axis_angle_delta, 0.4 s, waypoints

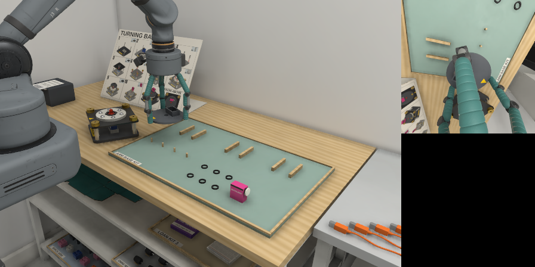R 531 72 900, 1 -1 -100, -57 -82 0, 107. Camera -171 -648 1319, 69 58 -43, 64 -77 1

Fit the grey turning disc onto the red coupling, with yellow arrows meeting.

position: -3.9 14.3 1.2; rotation: 0.05 0.06 -1.00 5.9; gripper: 9.8
